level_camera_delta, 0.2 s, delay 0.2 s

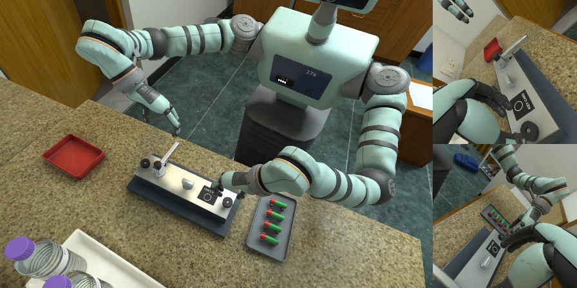R -100 416 374, 0 100 0, 90 0 -43, 66, tips 13 -1 105, 20 76 106, 5 80 105. L 75 521 252, 0 100 0, 97 0 -25, 34, tips 13 -16 105, 20 -63 105, 5 -63 105. Base. Camera 646, 6 79 61, 100 -8 0

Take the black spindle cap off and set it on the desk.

R492536488500499500466t500518500i500484500m500481500 L500500500500500500501t500501500i500500500m500500500 B500500500
